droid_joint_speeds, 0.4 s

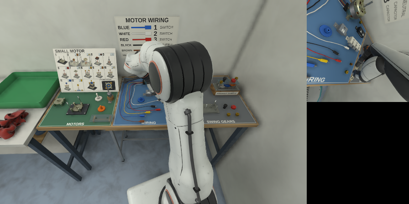R joints -1 19 104 -65 76 29, 554 -134 116, -52 -29 -80, 73 -64 -24, 6, tips 21 47 176, 22 86 178, 9 62 106, -14 57 94, -31 56 85. Torso joints 500. Base. Camera 17 129 717, 64 -24 -73, -35 -94 0

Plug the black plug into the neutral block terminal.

[-0.41, 0.25, 0.05, -0.68, 0.02, 0.49, 0.96, 0.000, 0.000, 0.000, 0.000, 0.000, 0.000, 0.000, 0.000, 0.000, 0.000, 0.000, 0.000, 0.000, 0.000, 0.000, 0.000, 0.000, 0.000, 0.000]
